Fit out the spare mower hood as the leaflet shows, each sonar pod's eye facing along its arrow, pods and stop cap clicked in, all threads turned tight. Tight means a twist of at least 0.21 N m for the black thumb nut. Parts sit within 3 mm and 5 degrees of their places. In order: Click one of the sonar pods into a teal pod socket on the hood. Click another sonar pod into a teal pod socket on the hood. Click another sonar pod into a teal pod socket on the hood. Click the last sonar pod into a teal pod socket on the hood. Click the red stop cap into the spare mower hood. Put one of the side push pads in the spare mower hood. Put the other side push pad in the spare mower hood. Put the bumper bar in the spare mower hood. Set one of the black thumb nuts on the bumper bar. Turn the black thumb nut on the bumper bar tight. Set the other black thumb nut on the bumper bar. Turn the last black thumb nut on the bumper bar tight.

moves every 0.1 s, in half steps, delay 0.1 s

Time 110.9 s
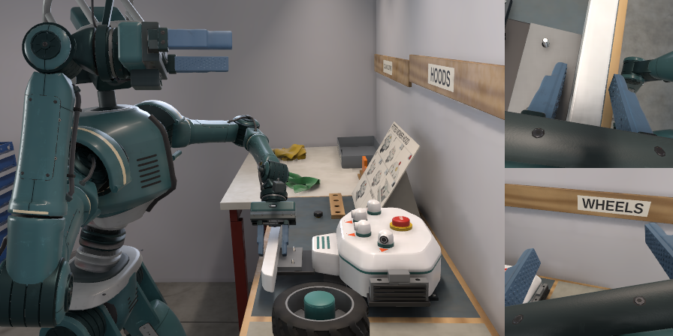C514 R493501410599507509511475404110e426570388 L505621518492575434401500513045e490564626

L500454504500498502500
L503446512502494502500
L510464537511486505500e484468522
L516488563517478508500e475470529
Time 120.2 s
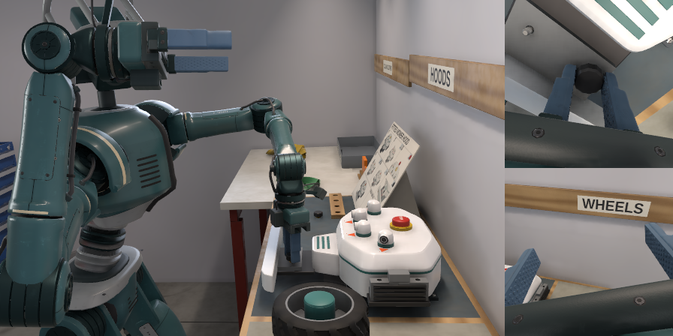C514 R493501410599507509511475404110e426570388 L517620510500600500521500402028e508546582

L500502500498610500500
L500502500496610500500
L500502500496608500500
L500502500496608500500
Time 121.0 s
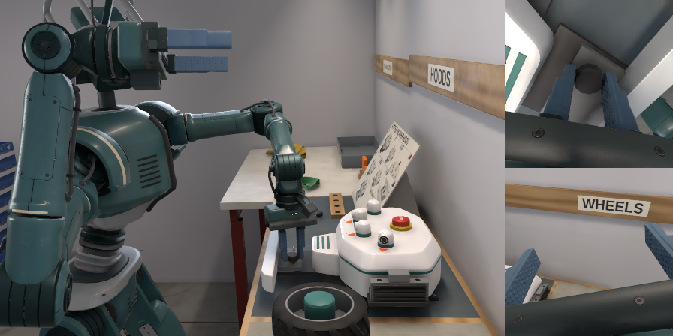C514 R493501410599507509511475404110e426569388 L517620510501600500401501488028e508548583

L500500500498608502500
L500500500498608502500
L500500500498608502500
L498500500498608502500
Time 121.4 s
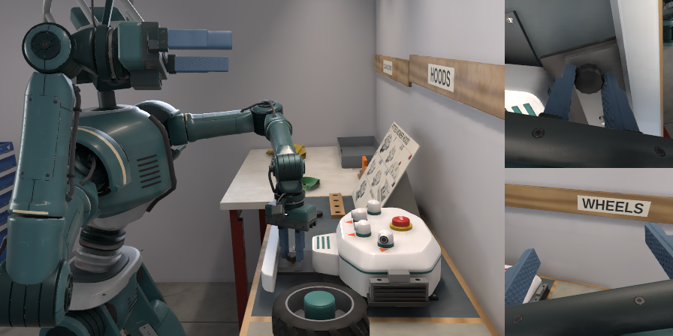C514 R493501410599507509511475404110e426570388 L517620510501600500424501565028e508549583

L498500500498608502500
L498500500498608502500
L498500500498608502500e500498500
L498500500498610502500
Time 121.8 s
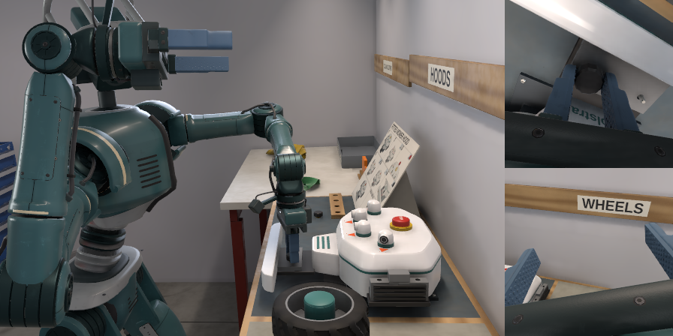C514 R493501410599507509511475404110e426570388 L517620510500600500496500600028e508550583

L498500500496608502500
L498500500496608502500
L498500500496608502500
L498500500496600502500
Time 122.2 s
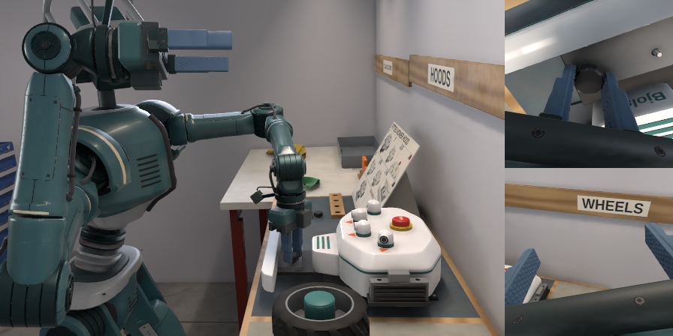C514 R493501410599507509511475404110e427570388 L517620510500600501571499570028e508550583

L500500500496562502500
L500500500498522502500
hold
hold
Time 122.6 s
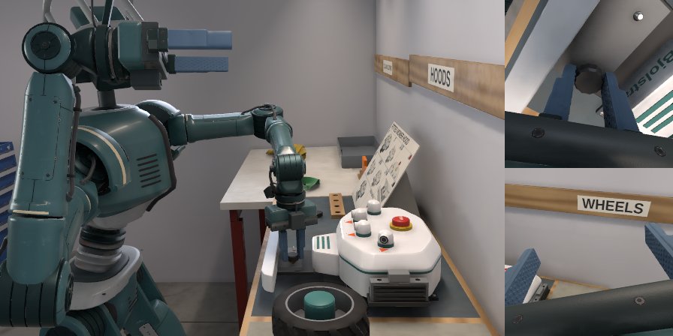C514 R493501410599507509511475404110e427570388 L517620510500600500596500529028e508551583

L500500500500500500510
L500500500500500500509
hold
hold
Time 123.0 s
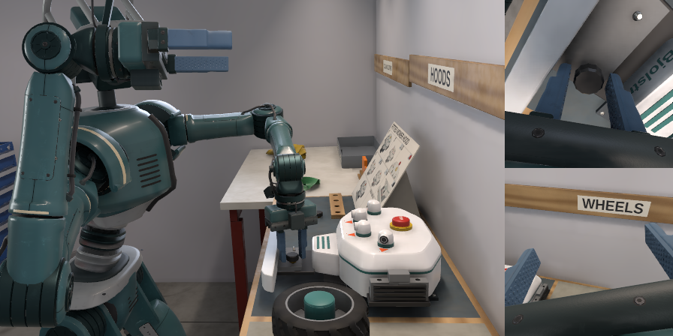C514 R493501410599507509511475404110e427570388 L517620510501600501596499529037e508551583

L500500500498492500500
L500500500500454500500e500494500
L498500500502412500500
L500500500502394500500
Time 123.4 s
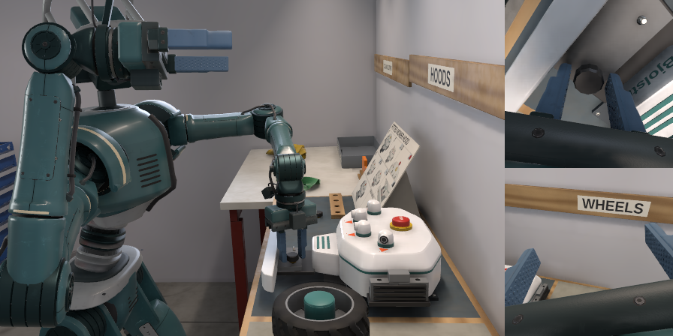C514 R493501410599507509511475404110e427570388 L517620510500600500590500543037e508550583

L500502500500394500500
L500500500500392500500e500496498
L500500500500392502500
L500498500502392502500
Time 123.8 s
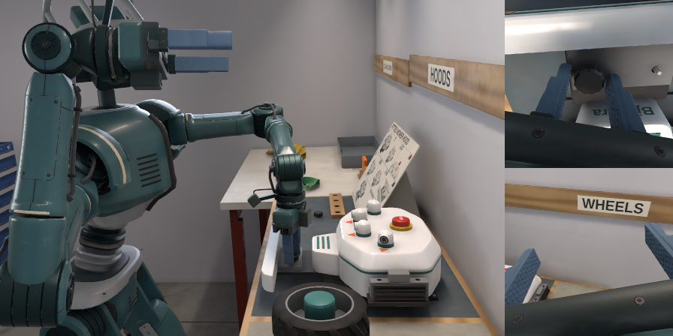C514 R493501410599507509511475404110e427570388 L517620510501600500531500595037e508550583

L500498500502392500500
L500500500502392500500
L500500502502392500500
L500500500502392500500e500492498
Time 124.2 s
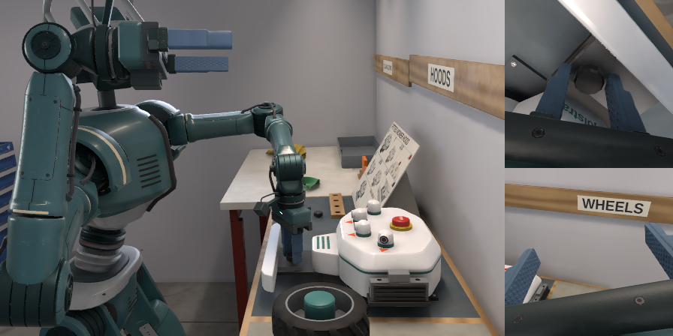C514 R493501410599507509511475404110e426570388 L517620510500600500450500587037e508550583

L500500500500392500500
L500500500500392500500
L500500500502392500500
L500500500502390500500
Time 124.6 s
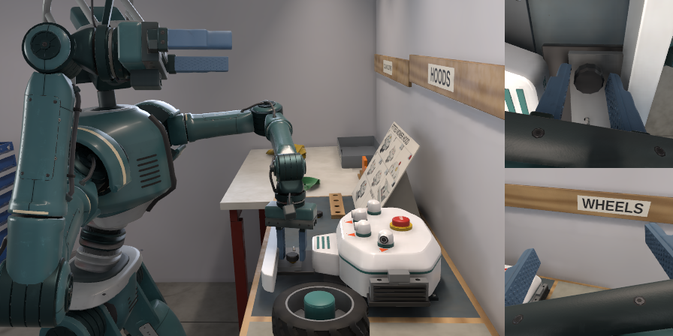C514 R493501410599507509511475404110e427570388 L517620510500600500403500522037e508549583

L500500500502390500500
L500500500502392500500e500490496
L500500500502394500500
L500500500500392500500
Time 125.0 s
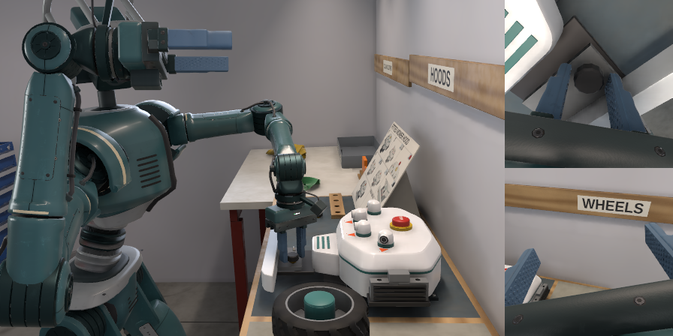C514 R493501410599507509511475404110e426570388 L517620510500600500418500442037e508548583

L500500500500392500500
L500500500502392500500
L500500500502392500500
L500500500502390500500
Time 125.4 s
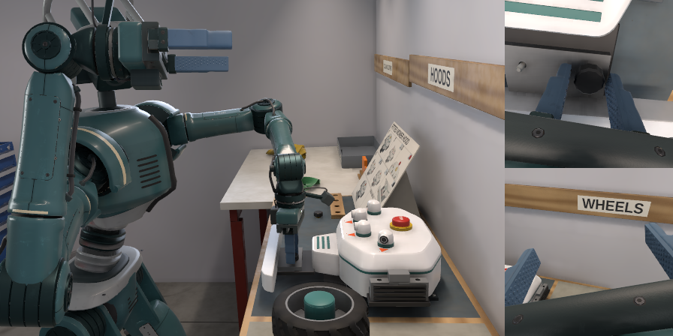C514 R493501410599507509511475404110e426569388 L517620510500600500487500401037e508547583

L500500500502394500500e500490496
L500500500500410500500
L500500500500430500500
L500500500500460502500
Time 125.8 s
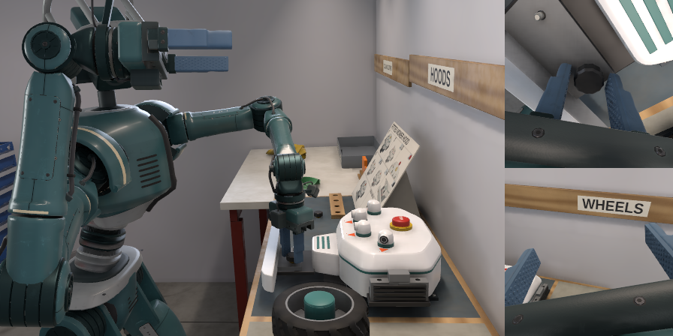C514 R493501410599507509511475404110e426570388 L517620510501600500560499420037e508545582

hold
hold
L500500500500502500463
hold
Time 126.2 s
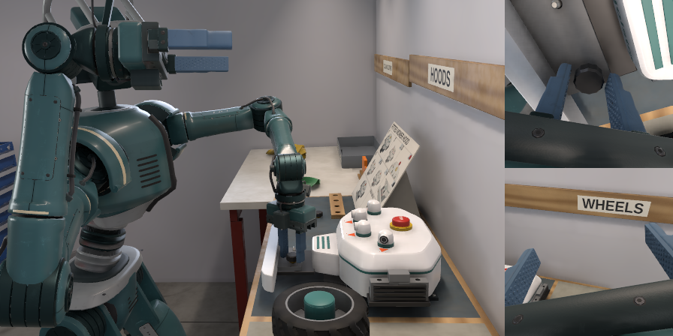C514 R493501410599507509511475404110e426570388 L517620510500600500573500432037e508545582

hold
hold
L500500500500508500500
L500500500500546500500
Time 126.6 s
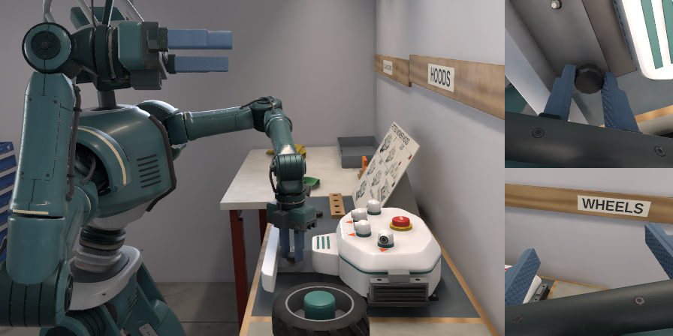C514 R493501410599507509511475404110e426570388 L517620510500600500573500431028e508545582

L500500500500586500500
L500500500498604498500
L500500500498608498500
L500500500498608500500e500500500
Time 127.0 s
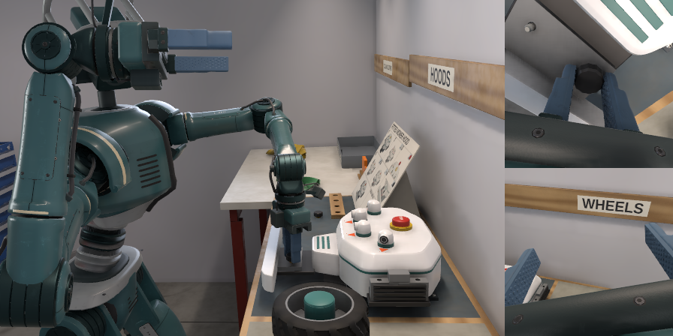C514 R493501410599507509511475404110e426570388 L517620510500600500526500404028e508547582

L500500500498608500500
L500500500496608500500
L500500500496608500500
L500500500496608500500
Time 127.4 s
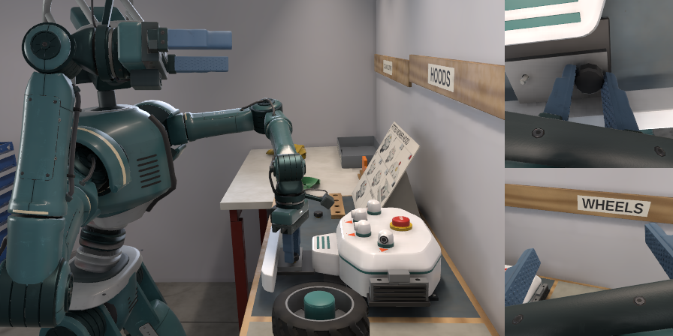C514 R493501410599507509511475404110e426570388 L517620510500600501447501415028e508547582

L500500500496610502500
L500500500496610502500e500500500
L500500500498608502500
L500502500498608502500
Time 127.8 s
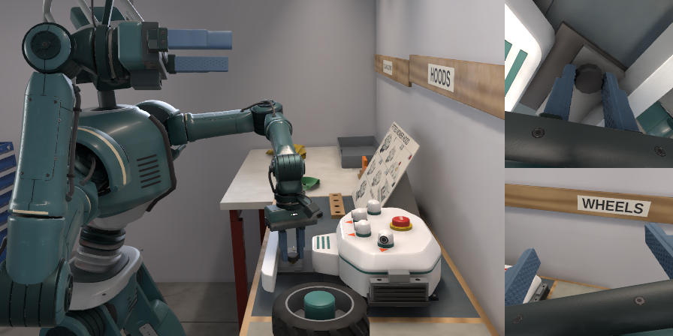C514 R493501410599507509511475404110e426570388 L517620510501600501402501483028e508548583

L500502500498608502500
L500502500498608502500
L500502500498608502500
L500502500498608502500
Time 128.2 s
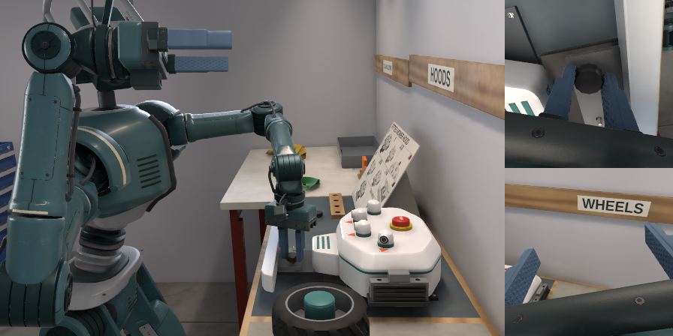C514 R493501410599507509511475404110e426569388 L517620510501600500421501561028e508549583

L498502500498608502500
L498502500498608502500e500500500
L498502500498610502500
L498502500498608500500
